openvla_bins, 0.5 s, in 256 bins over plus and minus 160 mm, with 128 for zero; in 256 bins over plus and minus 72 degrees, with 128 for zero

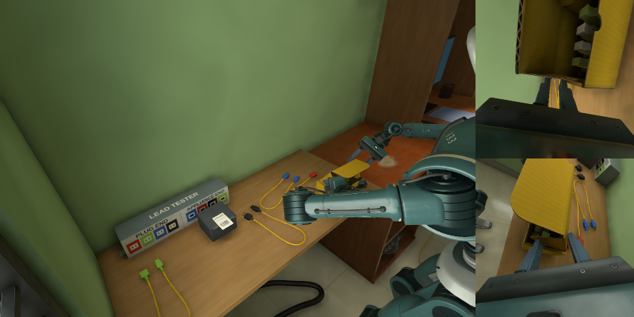R 516 26 1140, -65 72 24, -72 -68 14, 49. L 372 109 1085, -11 -17 98, 21 96 19, 18. Base. Camera 814, -9 -84 -54

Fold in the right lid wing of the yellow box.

128 128 128 128 128 128 113 126 129 128 129 130 114 47 128 128 128
